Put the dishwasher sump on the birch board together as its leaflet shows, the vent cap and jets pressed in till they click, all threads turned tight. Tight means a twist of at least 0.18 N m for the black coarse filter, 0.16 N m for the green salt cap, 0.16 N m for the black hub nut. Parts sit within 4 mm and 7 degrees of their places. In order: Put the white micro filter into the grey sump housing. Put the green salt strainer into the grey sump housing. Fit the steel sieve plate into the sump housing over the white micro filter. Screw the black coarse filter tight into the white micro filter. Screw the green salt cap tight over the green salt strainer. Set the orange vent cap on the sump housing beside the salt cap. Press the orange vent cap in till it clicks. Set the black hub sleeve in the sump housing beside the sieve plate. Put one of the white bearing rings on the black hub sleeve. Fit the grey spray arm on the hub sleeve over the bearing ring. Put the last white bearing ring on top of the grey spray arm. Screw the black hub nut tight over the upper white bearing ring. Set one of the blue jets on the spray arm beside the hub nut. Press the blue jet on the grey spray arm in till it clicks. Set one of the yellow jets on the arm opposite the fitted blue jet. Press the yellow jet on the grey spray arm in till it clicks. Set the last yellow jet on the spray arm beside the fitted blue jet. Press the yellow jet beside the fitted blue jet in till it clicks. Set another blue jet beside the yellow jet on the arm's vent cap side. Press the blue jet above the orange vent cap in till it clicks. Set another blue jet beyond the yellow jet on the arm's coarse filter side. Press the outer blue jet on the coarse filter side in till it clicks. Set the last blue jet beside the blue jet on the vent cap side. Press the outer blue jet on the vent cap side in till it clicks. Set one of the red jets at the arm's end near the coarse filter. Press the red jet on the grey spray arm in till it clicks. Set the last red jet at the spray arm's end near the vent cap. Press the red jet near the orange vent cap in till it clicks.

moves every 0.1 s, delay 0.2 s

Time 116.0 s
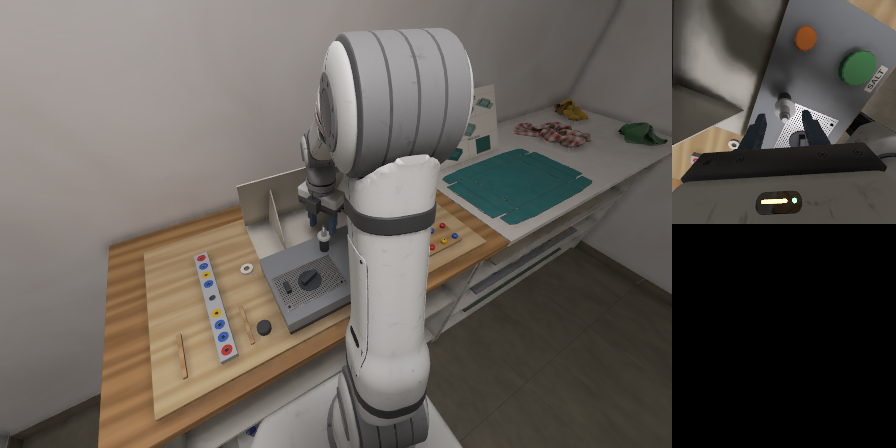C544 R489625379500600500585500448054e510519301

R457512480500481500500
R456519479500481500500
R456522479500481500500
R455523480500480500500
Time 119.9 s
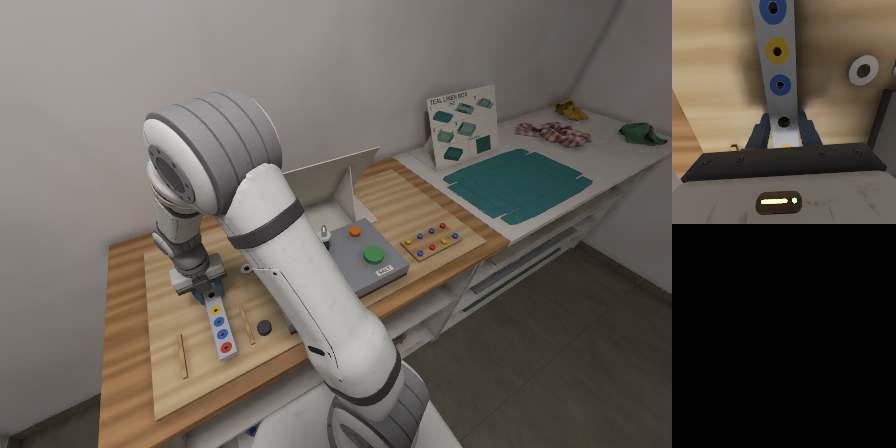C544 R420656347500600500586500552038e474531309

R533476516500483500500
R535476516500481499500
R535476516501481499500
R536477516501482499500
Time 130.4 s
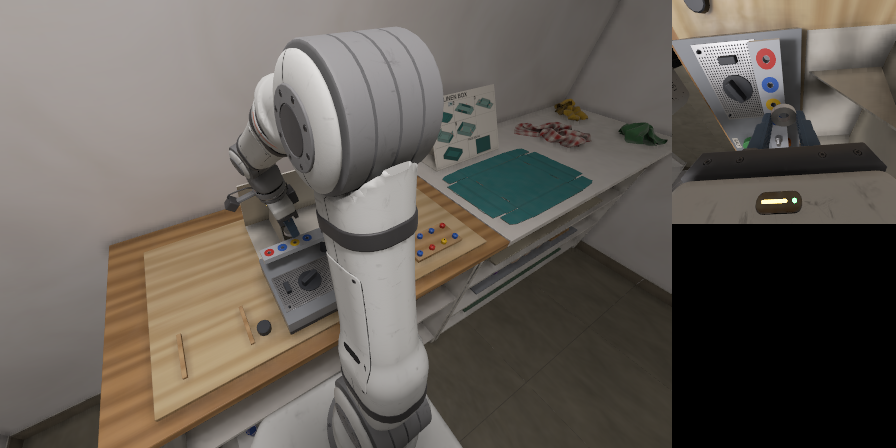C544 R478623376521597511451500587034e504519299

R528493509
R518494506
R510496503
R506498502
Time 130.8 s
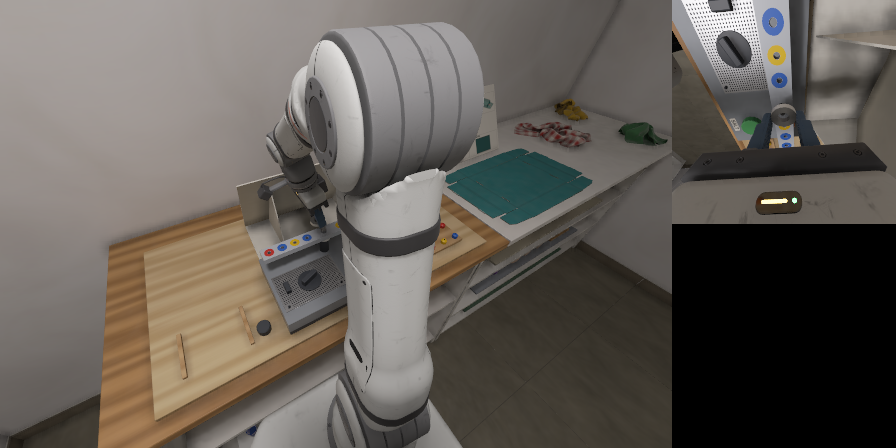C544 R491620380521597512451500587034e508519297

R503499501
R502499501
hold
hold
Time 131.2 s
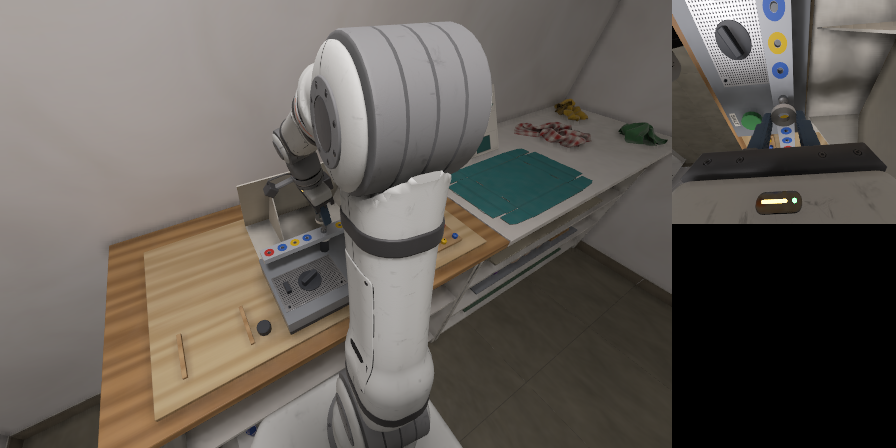C544 R492619380521597512451500587034e509518297

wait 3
R501508500
R501516500
R501517500
R500513500
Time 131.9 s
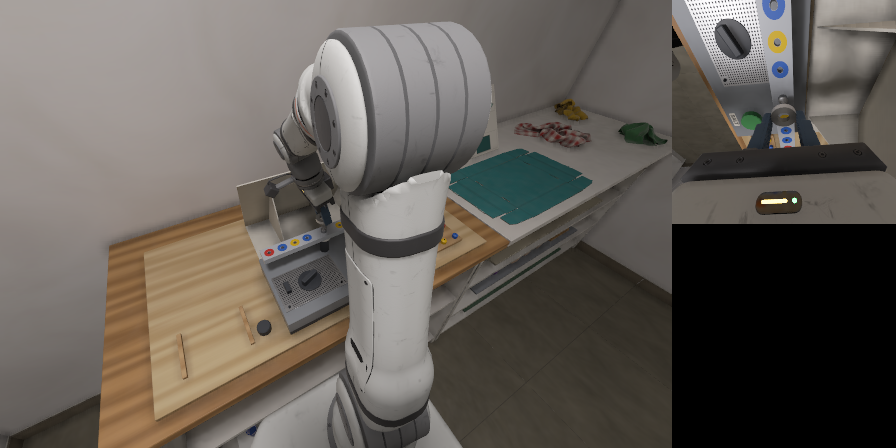C544 R493620381521597512451500587034e509519298

R500511499
R500510500
R500510500
R500509500
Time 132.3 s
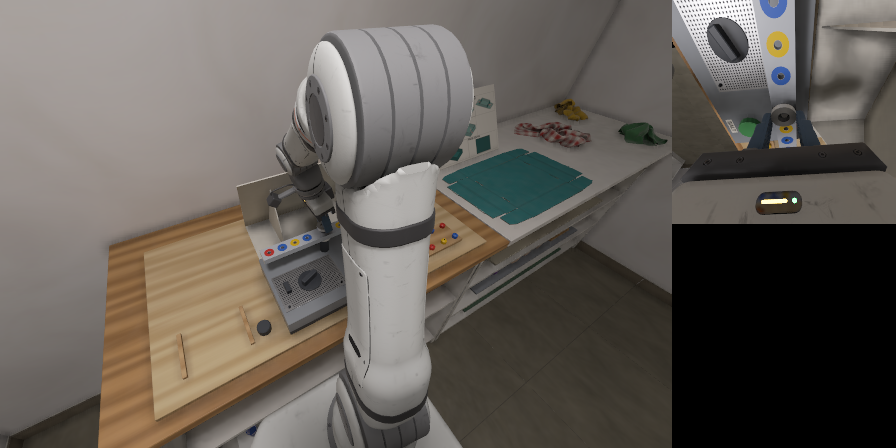C544 R493627381521597512451500587034e507519301

R500506500
R500502499
hold
hold
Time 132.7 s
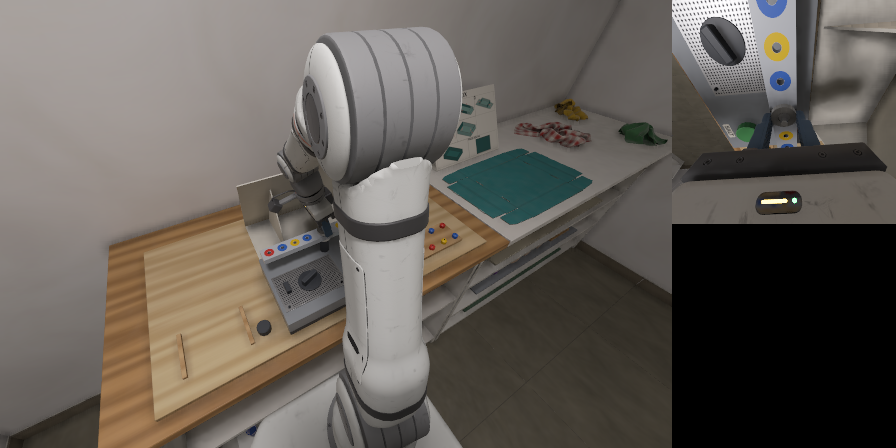C544 R493630381521597512451500587034e507520303

R500501499500500500511
hold
hold
hold
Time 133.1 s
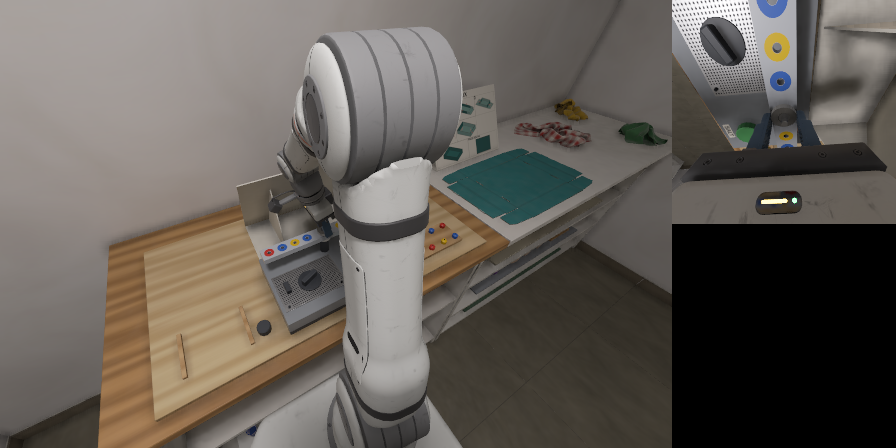C544 R493631380521597512451500587044e507520303

hold
hold
R500491500
R498483498500500501505
R493485489498500503500
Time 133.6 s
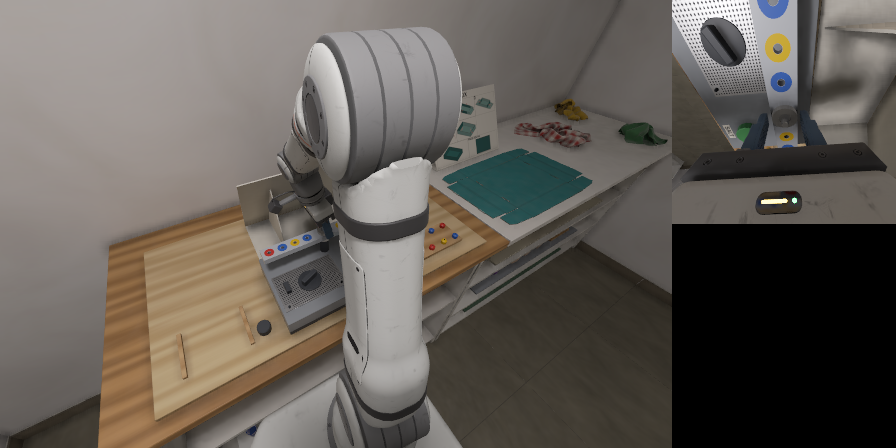C544 R493630380521597512451500587045e507520303

R487492479497500505500
R479497468496500507500
R475499458495500508500
R475503453496500506500
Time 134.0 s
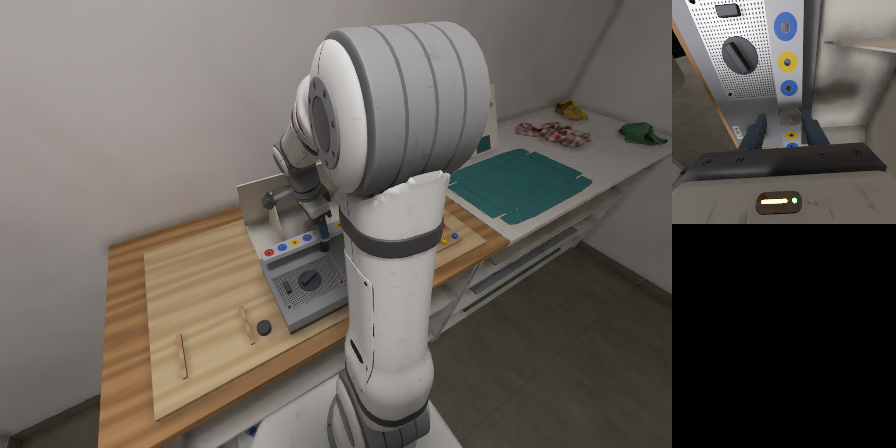C544 R489625374516598509451500587050e508518297

R477507453
R480512454501500498500
R483516455503500495500
R481521458
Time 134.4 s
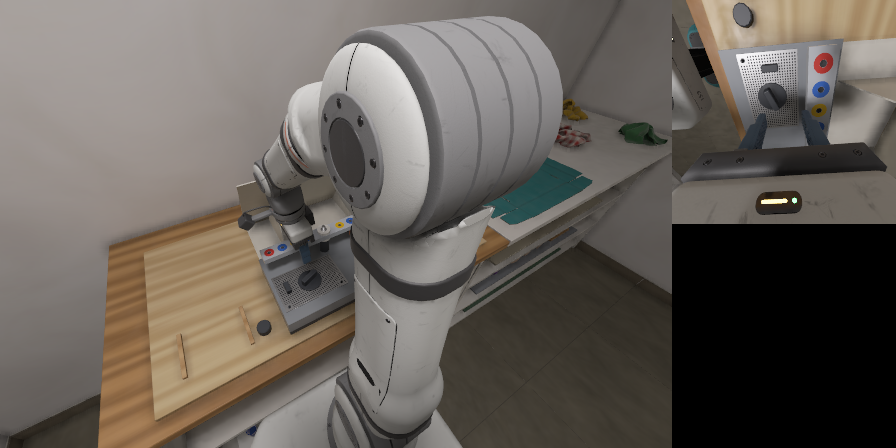C544 R478627355510599505451500587050e511517286

R478526462500500500500
R474532468497500504500
R471535472495500507500
R473532478495500508500
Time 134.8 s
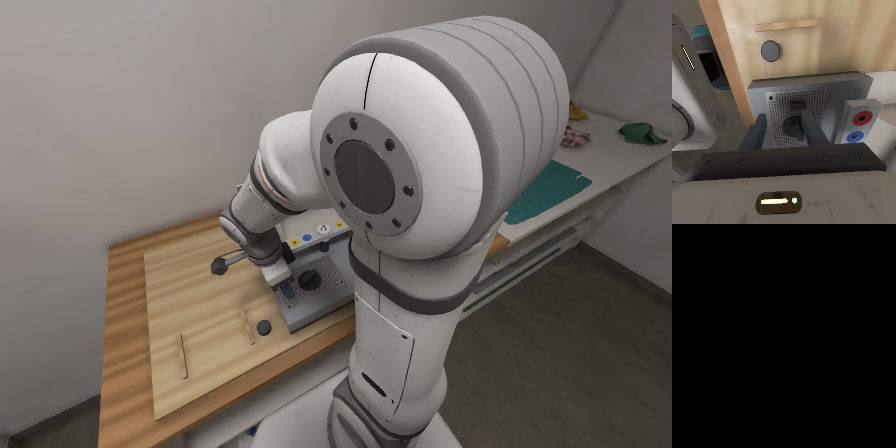C544 R468639336513599507451500587050e509517285

R477526483496500508500
R484518488497500506500
R490512493498500504500
R494507496
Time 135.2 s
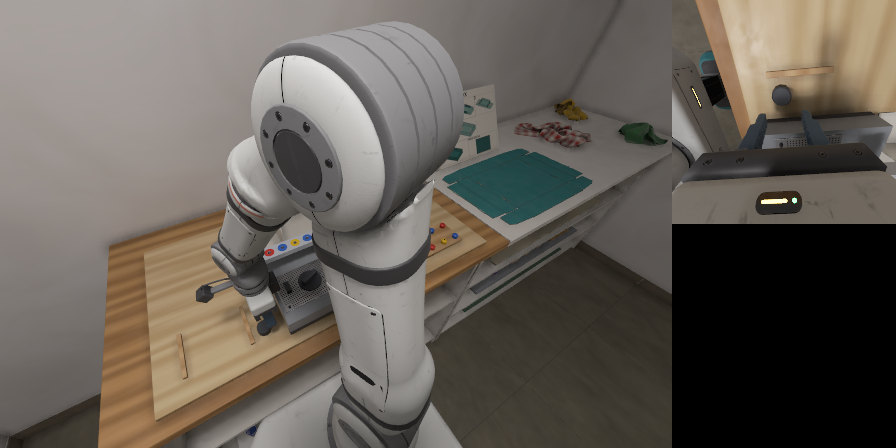C544 R459650328503600502451500587050e501518291

R496504498499500501500
R497502499499500501500
R499501499
hold
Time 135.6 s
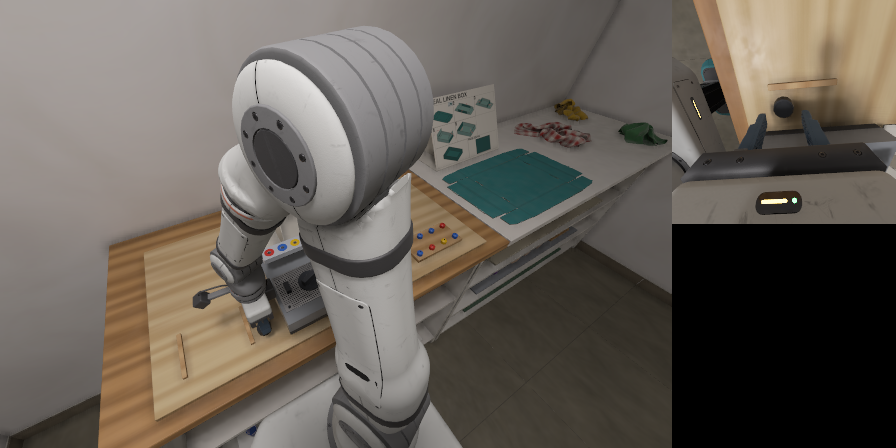C544 R457652327501600500451500587050e499519292

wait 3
R500500500
hold
hold
R499510500
R499520499
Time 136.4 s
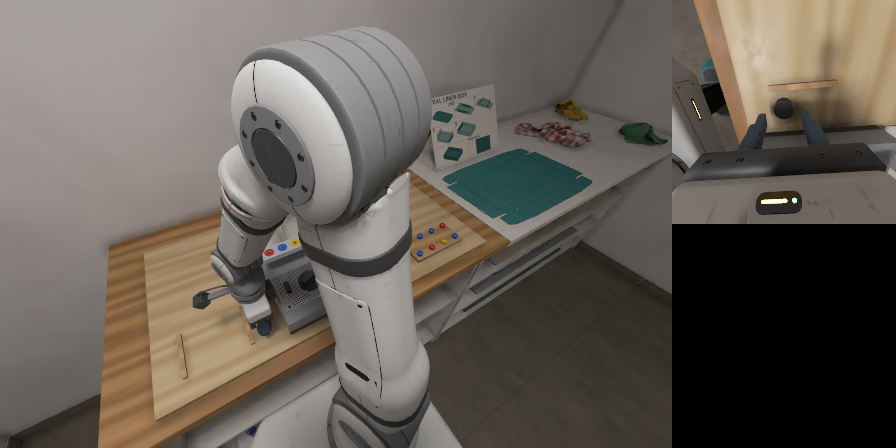C544 R457653327500600500451500587050e499519292

R499522500
R500518500500500501472
R500511500
R500505500
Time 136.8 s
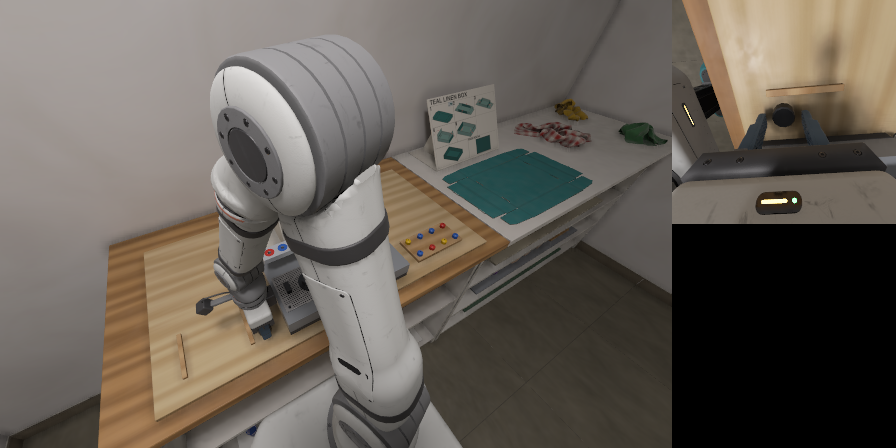C544 R457659326501600500451500587050e494521296

hold
hold
hold
hold
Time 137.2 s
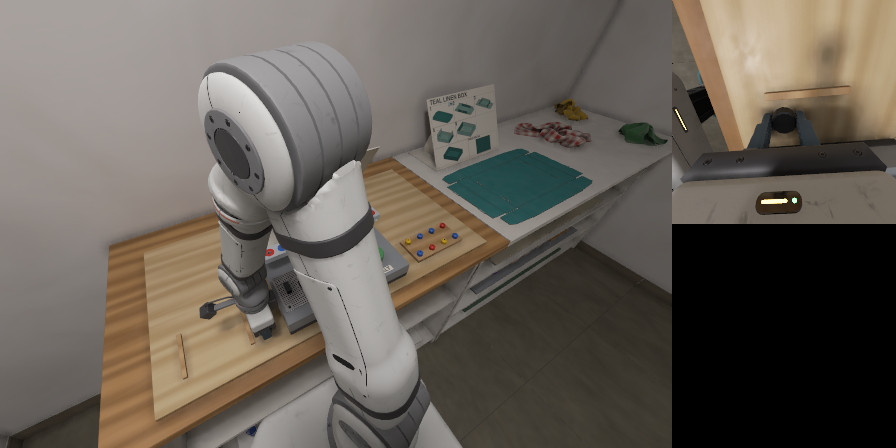C544 R456662327500600500451500587034e491522299

hold
R500486500500499500500
R501472502
R506462508500496500500
R512459517500492499500
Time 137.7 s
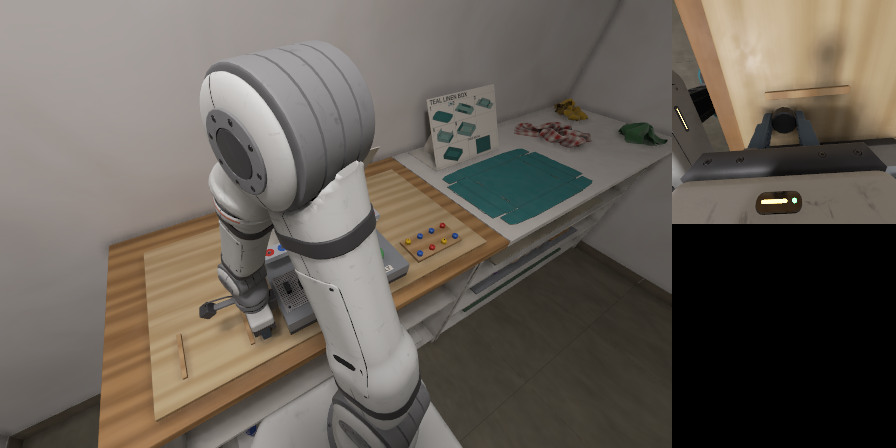C544 R457658326500600500450500587033e496520294

R518462527500487499500
R522466533500484499500
R524469537500482499500
R525470538501481499500
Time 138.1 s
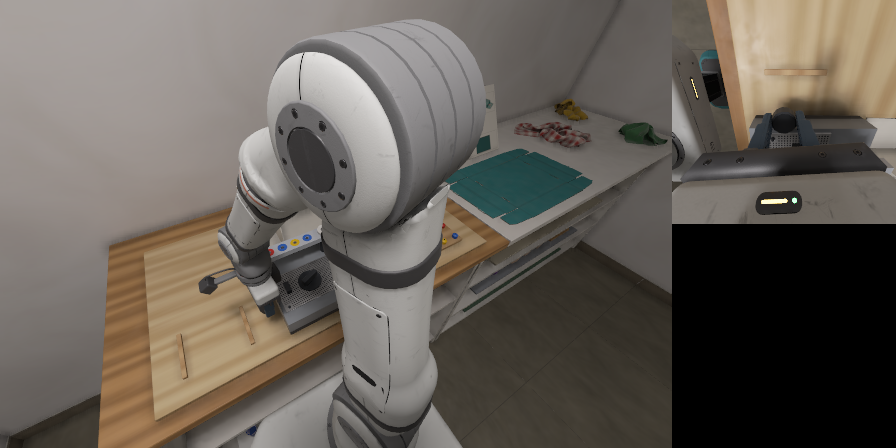C544 R461644333500600500440500580033e506517288

R525471538501482499500
R525470539501482499500
R525470539500481499500
R525471538500481499500
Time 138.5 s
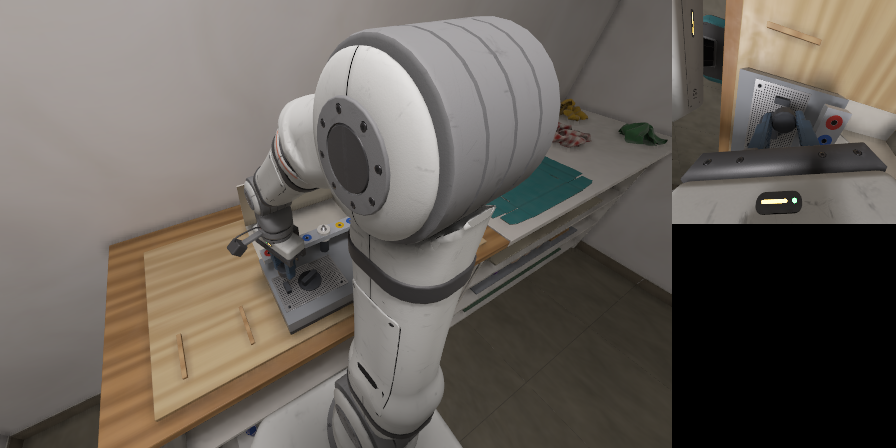C544 R471630349500600500421500562033e511517286

R525471538501482500500
R524472537501482500500
R522479534500482499500
R519490529500482499500
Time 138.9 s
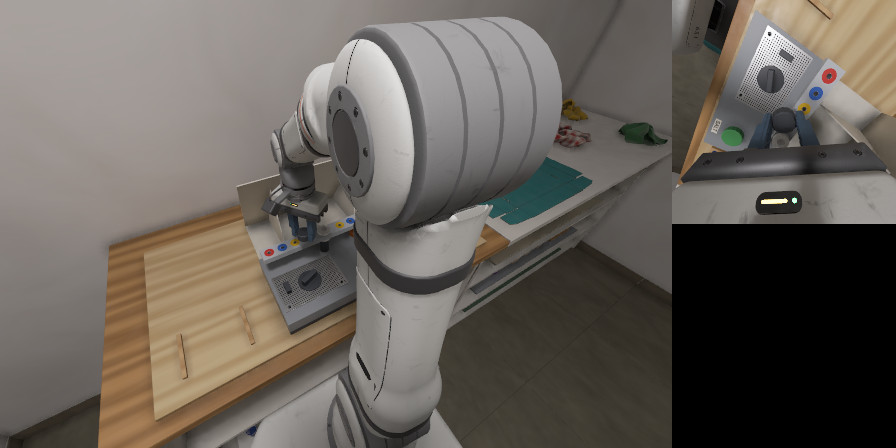C544 R483616368499600500406500535033e512517290

R514503521501483499500
R509513514501485500500
R504516507500489500500
R502514503500493500500
